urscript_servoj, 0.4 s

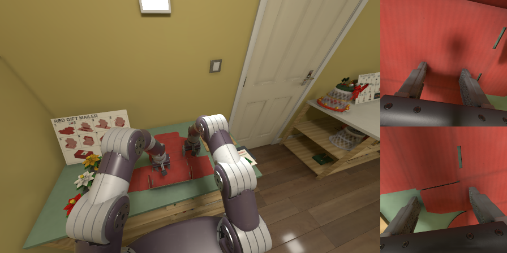R joints -3 43 17 81 8 33 -2, 538 -148 17, 9 8 -99, 2 100 8, 88. L joints -21 39 13 99 -8 21 27, 471 43 17, 15 0 -99, 2 100 0, 60. Torso joints 580. Base. Camera 21 -20 724, 73 -18 -66, -23 -97 0
servoj([-0.0509, 0.7464, 0.3040, 1.4187, 0.1342, 0.5806, -0.0341]) # right
rq_move(17) # right
servoj([-0.3657, 0.6770, 0.2310, 1.7310, -0.1371, 0.3696, 0.4653]) # left
rq_move(94) # left
set_torso([0.580])
set_base([0.000, 0.000, 0.0000])

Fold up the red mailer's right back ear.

servoj([-0.0727, 0.7544, 0.2986, 1.4070, 0.1437, 0.5885, -0.0201]) # right
rq_move(16) # right
servoj([-0.3654, 0.6996, 0.2421, 1.7219, -0.1642, 0.3527, 0.4905]) # left
rq_move(92) # left
set_torso([0.579])
